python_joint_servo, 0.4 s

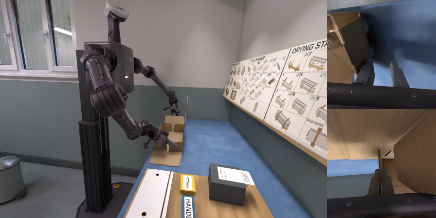R joints 51 45 -123 110 47 -42 61, 437 -80 47, 79 30 -54, -34 94 3, 2. L joints 40 83 -80 92 -31 36 95, 396 337 60, 20 -70 -68, 20 71 -68, 35. Torso joints 778. Base. Camera 497 -876 437, -16 96 -22, 98 17 3
right.servo_j([0.898, 0.784, -2.142, 1.920, 0.818, -0.738, 1.057])
right.gripper.move(0.002)
left.servo_j([0.693, 1.442, -1.388, 1.608, -0.532, 0.630, 1.655])
left.gripper.move(0.035)
torso.move(0.778)
base.move(0.000, 0.000, 0.000)

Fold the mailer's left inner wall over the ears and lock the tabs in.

right.servo_j([0.889, 0.765, -2.153, 1.893, 0.845, -0.733, 1.028])
right.gripper.move(0.000)
left.servo_j([0.683, 1.479, -1.358, 1.782, -0.474, 0.514, 1.741])
left.gripper.move(0.059)
